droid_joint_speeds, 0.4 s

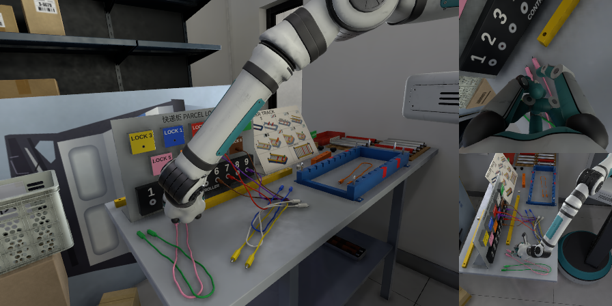R joints -74 82 56 -69 51 -55, 428 631 59, 76 0 -65, -65 0 -76, 24, tips 0 16 123, 15 -5 147, -15 -20 76, 12 -15 98, -15 -5 147. Torso joints 826. Base. Camera -194 640 386, 94 -23 -27, -25 -97 -7

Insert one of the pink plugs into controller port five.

[0.14, 0.28, -0.37, -0.02, -0.07, -0.16, 0.80, 0.000, 0.002, -0.005, 0.000, 0.000, 0.000, 0.000, 0.000, 0.000, 0.000, 0.000, 0.000, 0.000, 0.000, 0.000, 0.000, 0.000, 0.000, 0.000]
